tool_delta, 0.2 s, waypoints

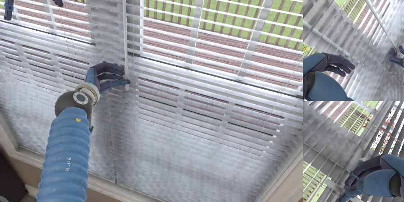R -70 527 617, 77 28 58, -60 0 80, 20, tips 15 27 144, 22 61 141, 6 62 141, -10 62 137. L -294 313 641, 0 100 0, -72 0 -69, 116, tips 15 27 139, 23 -111 142, 6 -111 142, -10 -112 137. Camera 2053, 3 71 71, 100 -4 0

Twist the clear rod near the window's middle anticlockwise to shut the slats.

R499502504500500500503t499498500i501500501m500499500r500499500 L500500500500500500500
